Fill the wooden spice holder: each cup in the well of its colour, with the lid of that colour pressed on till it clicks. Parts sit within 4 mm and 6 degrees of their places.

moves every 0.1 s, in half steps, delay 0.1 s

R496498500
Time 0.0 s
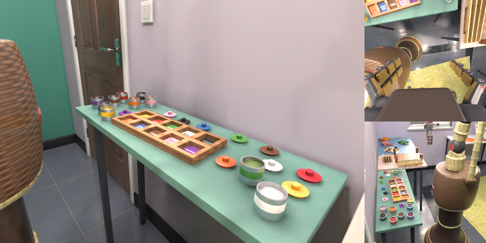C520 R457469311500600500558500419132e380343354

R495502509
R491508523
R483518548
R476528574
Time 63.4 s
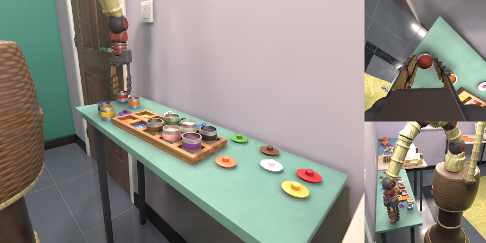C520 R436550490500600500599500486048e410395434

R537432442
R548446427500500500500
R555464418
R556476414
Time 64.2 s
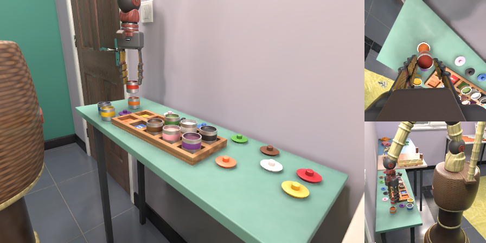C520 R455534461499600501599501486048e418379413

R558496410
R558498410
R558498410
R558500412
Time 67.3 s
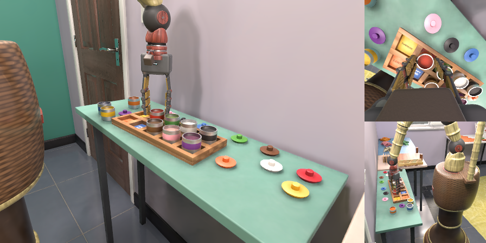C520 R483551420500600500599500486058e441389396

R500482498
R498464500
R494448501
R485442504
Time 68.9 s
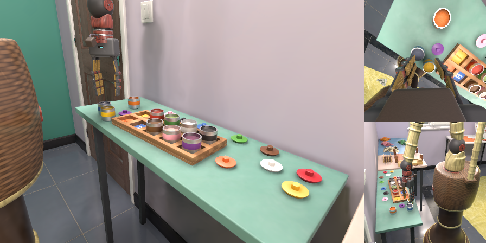C520 R433542444501600499599499486057e410376410

R486514502
hold
hold
hold
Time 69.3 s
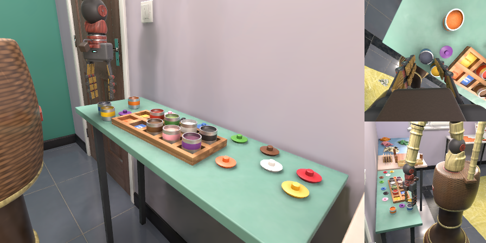C520 R429545446500600499599500486057e409378413

hold
hold
R502514498
R504532498500500500488
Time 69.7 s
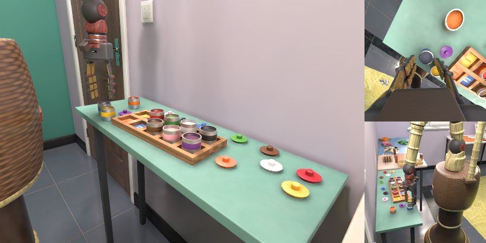C520 R429545446500600500599500486057e409378413

R502536498
R502526500
R498514496
R498502496
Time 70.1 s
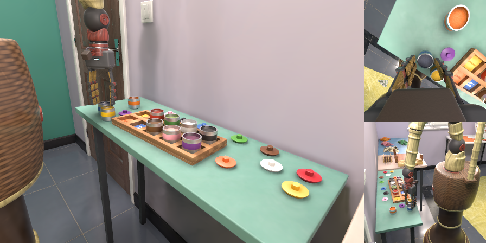C520 R429552446500600499599500486054e411384417

hold
hold
R500498498500500500496
hold
hold
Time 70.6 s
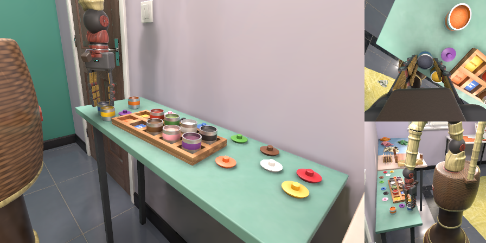C520 R429553446500600499599500486048e412384418

hold
R498482498
R500466496
R503440494
R510424487
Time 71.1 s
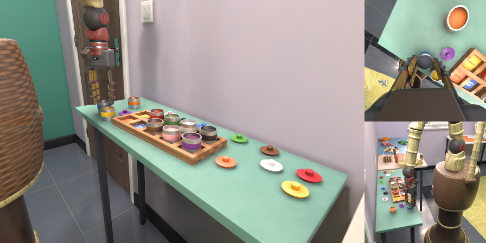C520 R429550446500600500599500486048e411382416

R529424473
R550442453
R565466439
R574484430
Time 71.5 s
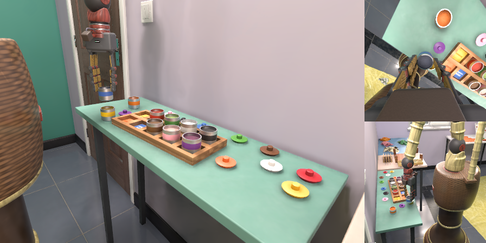C520 R435536440500600500599500486048e409372405

R577494426
R577496426
R577498426
R575500426
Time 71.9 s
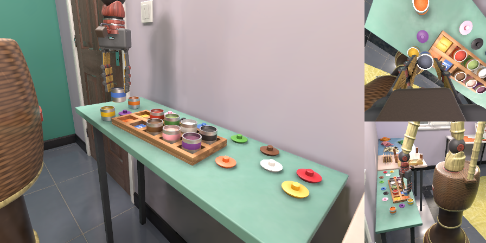C520 R451534426499600500599501486048e418370395

R573504428
R566508435
R548512453
R529514473
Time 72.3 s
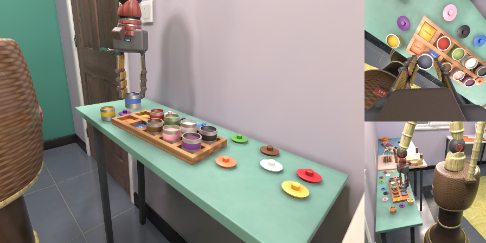C520 R466535411499600500599501486048e427372388

R511510487
R502502496500500498500
R498496498
hold
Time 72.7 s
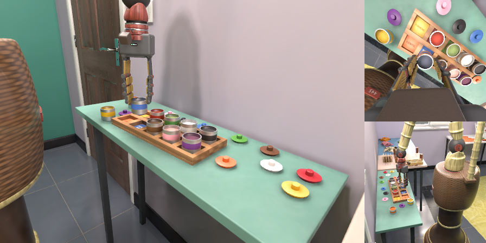C520 R470538408500600500599500486048e430374386

hold
hold
R500510500
R502524500
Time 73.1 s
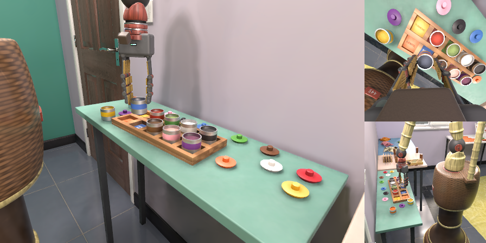C520 R470538407500600500599500486048e430374386

R502538498
R502542498
R498538498
R498528500
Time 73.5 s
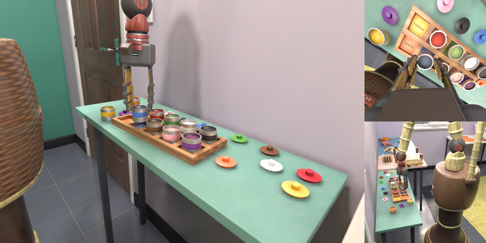C520 R471546408500600500599500486048e435380389

R496520498
R498512498
R500504498
hold
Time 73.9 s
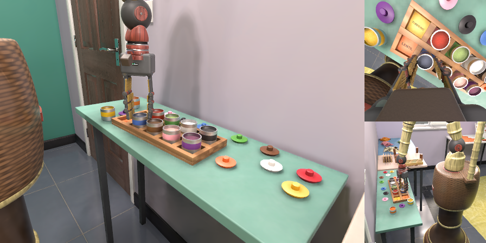C520 R471551408500600500599500486048e438384390

hold
R500496498
hold
hold
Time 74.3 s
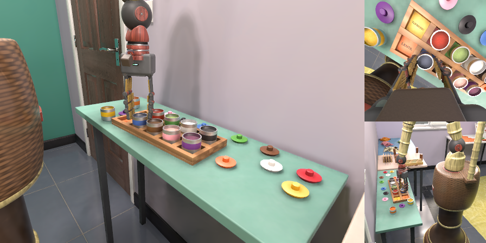C520 R471551408500600500599500486048e438384390

hold
R498498498500500500510
hold
hold
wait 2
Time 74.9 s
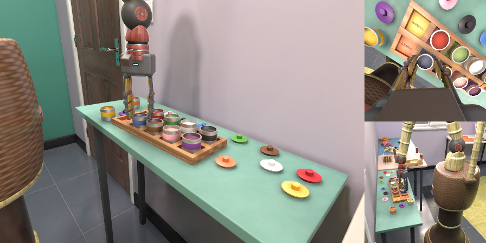C520 R471551408500600500599500486050e438384390

hold
R498496500
R498488500
R498476498
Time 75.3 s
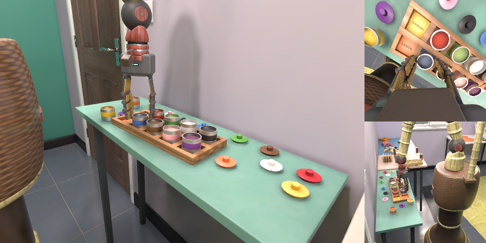C520 R471551408500600500599500486058e438384390

R496462500
R492452501
R476460513
R457478527
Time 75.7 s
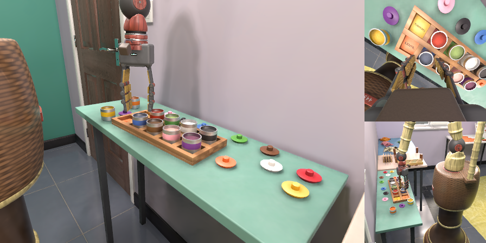C520 R470543408500600500599500486058e434378389

R437492541
R426496550
R418498553
R415498555
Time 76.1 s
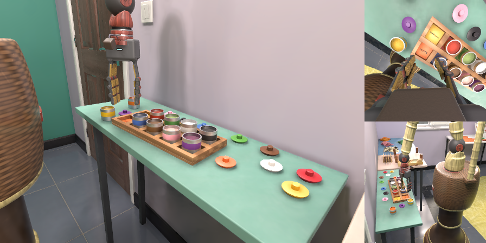C520 R456542418501600499599499486058e426375394

R418502551
R426506546
R444512534
R466516520
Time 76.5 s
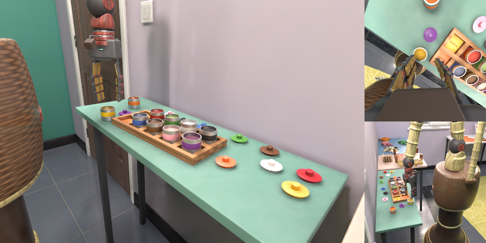C520 R440543429501600499599499486058e416375402

R485512506
hold
hold
R498496498
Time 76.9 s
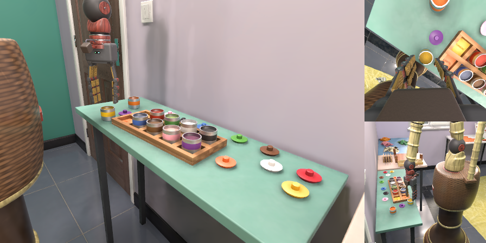C520 R437545431500600500599500486058e415377405

R498498498
R500510498
R502528498500500500487
R504536498
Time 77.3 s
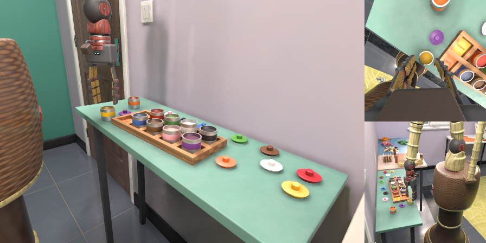C520 R436547431500600500599500486058e415377406

R504530498
R500518496
hold
hold
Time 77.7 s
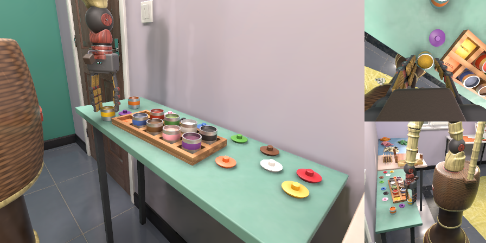C520 R437553431500600499599500486052e419383410

hold
hold
R500496498500500500496
hold
hold
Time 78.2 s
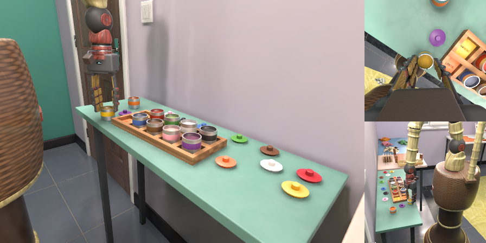C520 R437553431500600499599500486048e419383410

hold
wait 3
R500484496
R502468496
R510446499
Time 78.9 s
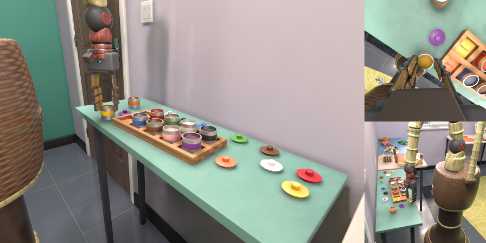C520 R437551431500600500599500486048e418382409

R522430498
R546428501
R568440502
R586462504
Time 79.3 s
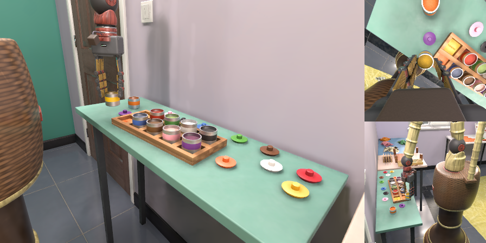C520 R444538431500600500599500486048e415373402

R594480504
R588496502
R578504503
R552510500
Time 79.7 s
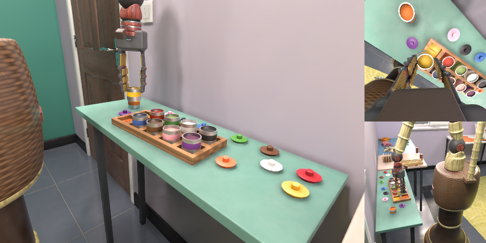C520 R463535432499600499599501486048e423374399

R528512499
R510508497
hold
hold
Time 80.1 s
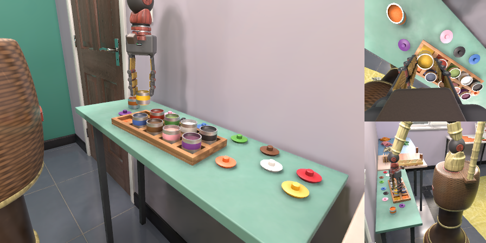C520 R469538432500600499599500486048e428377400

hold
R500510498
R502524500
R502536498
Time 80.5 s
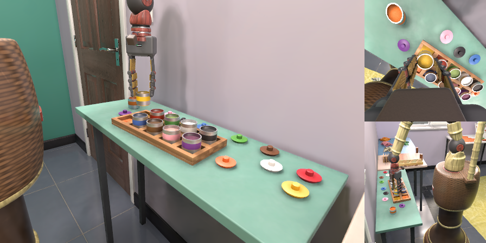C520 R469540432500600499599500486048e429378400

R502542498
R500538498
R498530496
R500518498
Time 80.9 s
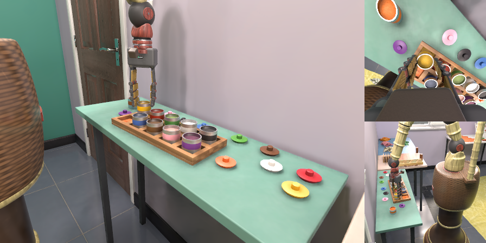C520 R470549433500600499599500486048e433385404

R498512498
R498504498
hold
hold
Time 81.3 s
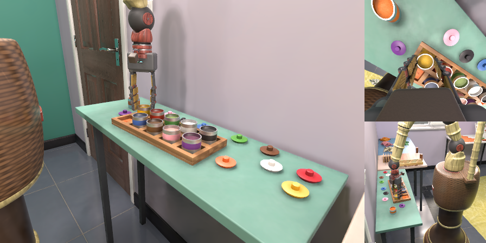C520 R470551433500600499599500486048e434387405

R500496498502500500510
R500496498502500500509
hold
hold
hold
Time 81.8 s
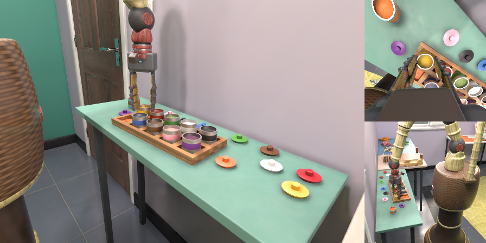C520 R470551433500600500599500486049e434387405

hold
R500494496
R500480496
R498464500
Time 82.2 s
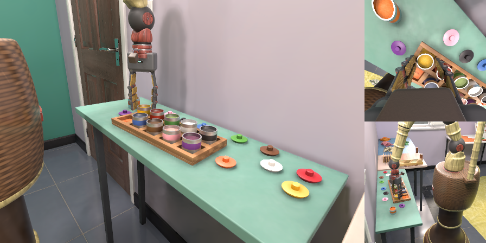C520 R470551433500600500599500486057e434387404

R495452508
R488452519
R475468545
R462488572
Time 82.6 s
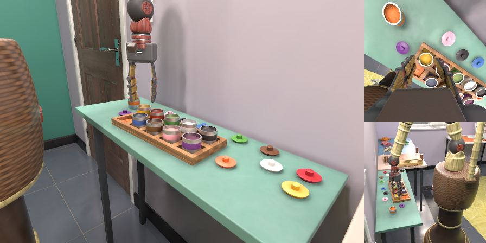C520 R469543435500600501599500486057e430381403

R455498594
R451500599
R449502597
R454504587
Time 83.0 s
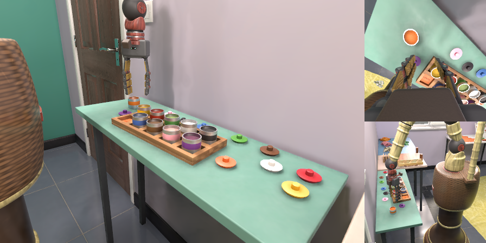C520 R460542453500600500599500486057e423382413

R467510563
R482516536
R492512513
hold
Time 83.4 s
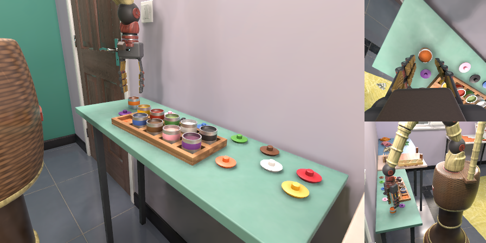C520 R453545468500600499599500486057e419387421

hold
hold
R502514496500500500500
R504532496500500500488
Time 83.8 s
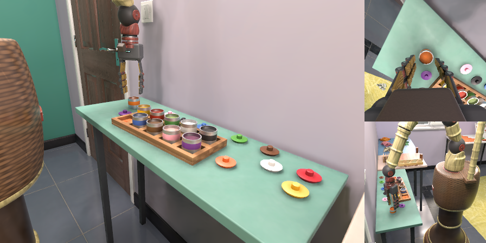C520 R452545469500600500599500486057e419387422

R504536496
R502526498
R498512498
hold
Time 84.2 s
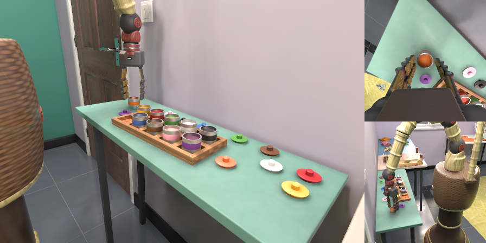C520 R453552469500600500599500486057e422392425

hold
hold
hold
R500496498500500500496
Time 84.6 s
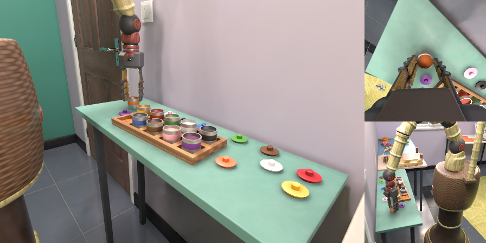C520 R453553469500600500599500486048e422393425

hold
hold
R500482496
R501464492
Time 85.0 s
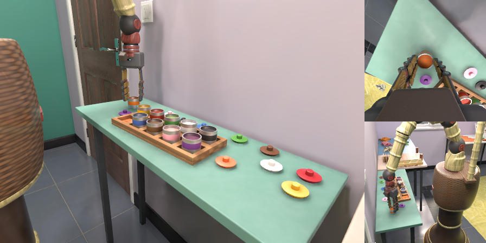C520 R453553469500600500599500486048e422393425

R502442478
R501430458
R503430434
R508444414
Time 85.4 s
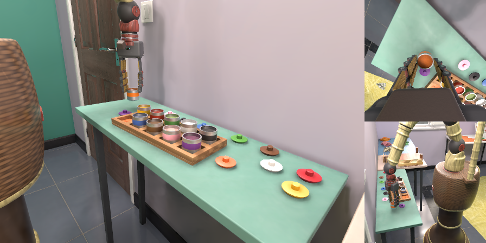C520 R453541463500600501599500486048e419384418

R509464402
R509478398
R508490394
R508496394
